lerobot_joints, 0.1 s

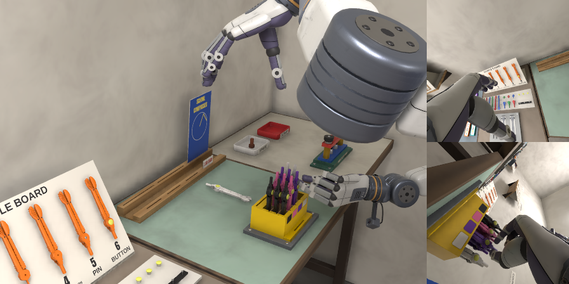R joints -40 29 -10 120 29 22 -108, 393 -241 126, 93 -33 14, 33 94 -1, 4, tips 15 33 124, 16 61 125, 7 43 71, -10 41 62, -21 40 56. L joints 102 23 -74 106 69 -101 78, 524 19 432, 0 0 -100, -100 0 0, 96, tips 15 12 123, 21 -106 124, 4 -106 125, -13 -107 122, -28 -104 102. Torso joints 760. Base. Camera 444 787 643, 15 -91 -39, -98 -18 4
{"right_j1.pos": -40.1, "right_j2.pos": 29.1, "right_j3.pos": -9.8, "right_j4.pos": 120.2, "right_j5.pos": 28.7, "right_j6.pos": 22.2, "right_j7.pos": -108.1, "right_grip.pos": 4, "right_thumb_x.pos": 15.2, "right_thumb_y.pos": 33.2, "right_thumb_z.pos": 124.2, "right_index_x.pos": 15.5, "right_index_y.pos": 61.4, "right_index_z.pos": 125.4, "right_middle_x.pos": 6.6, "right_middle_y.pos": 43.2, "right_middle_z.pos": 71.1, "right_ring_x.pos": -9.7, "right_ring_y.pos": 41.2, "right_ring_z.pos": 61.5, "right_little_x.pos": -21.5, "right_little_y.pos": 39.7, "right_little_z.pos": 55.9, "left_j1.pos": 102.1, "left_j2.pos": 22.8, "left_j3.pos": -74.3, "left_j4.pos": 105.6, "left_j5.pos": 69.2, "left_j6.pos": -100.9, "left_j7.pos": 77.8, "left_grip.pos": 100, "left_thumb_x.pos": 15.0, "left_thumb_y.pos": 12.0, "left_thumb_z.pos": 123.1, "left_index_x.pos": 21.1, "left_index_y.pos": -105.6, "left_index_z.pos": 124.2, "left_middle_x.pos": 4.0, "left_middle_y.pos": -106.2, "left_middle_z.pos": 125.3, "left_ring_x.pos": -12.6, "left_ring_y.pos": -106.9, "left_ring_z.pos": 121.5, "left_little_x.pos": -28.2, "left_little_y.pos": -104.3, "left_little_z.pos": 102.2, "t1.pos": 760.0, "forward.pos": 0.0, "left.pos": 0.0, "turn_left.pos": 0.0}

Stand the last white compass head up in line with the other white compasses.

{"right_j1.pos": -44.2, "right_j2.pos": 26.5, "right_j3.pos": -5.9, "right_j4.pos": 128.1, "right_j5.pos": 31.6, "right_j6.pos": 11.8, "right_j7.pos": -108.2, "right_grip.pos": 4, "right_thumb_x.pos": 15.3, "right_thumb_y.pos": 32.9, "right_thumb_z.pos": 124.3, "right_index_x.pos": 15.5, "right_index_y.pos": 60.3, "right_index_z.pos": 125.4, "right_middle_x.pos": 6.6, "right_middle_y.pos": 43.1, "right_middle_z.pos": 73.0, "right_ring_x.pos": -9.7, "right_ring_y.pos": 41.2, "right_ring_z.pos": 63.4, "right_little_x.pos": -21.3, "right_little_y.pos": 39.8, "right_little_z.pos": 56.8, "left_j1.pos": 102.1, "left_j2.pos": 22.8, "left_j3.pos": -74.4, "left_j4.pos": 105.6, "left_j5.pos": 69.2, "left_j6.pos": -100.9, "left_j7.pos": 77.7, "left_grip.pos": 100, "left_thumb_x.pos": 15.0, "left_thumb_y.pos": 11.9, "left_thumb_z.pos": 123.1, "left_index_x.pos": 21.1, "left_index_y.pos": -105.6, "left_index_z.pos": 124.2, "left_middle_x.pos": 4.0, "left_middle_y.pos": -106.2, "left_middle_z.pos": 125.3, "left_ring_x.pos": -12.6, "left_ring_y.pos": -106.9, "left_ring_z.pos": 121.5, "left_little_x.pos": -28.2, "left_little_y.pos": -104.3, "left_little_z.pos": 102.2, "t1.pos": 760.1, "forward.pos": 0.1, "left.pos": 0.2, "turn_left.pos": 0.0}
